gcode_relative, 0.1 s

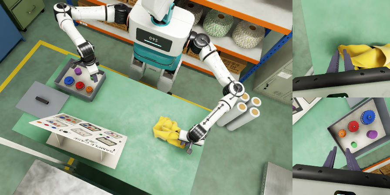R 400 -251 142, 0 0 -100, -64 -76 0, 34. L 515 383 14, 1 0 -100, 14 -99 0, 16. Base. Camera 858 182 1171, -41 -9 -91, -39 92 8

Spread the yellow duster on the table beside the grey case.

T2 G91 G1 X-0.3 Y-0.2 Z0.0 A0.0 B0.0 C0.0 S10.5
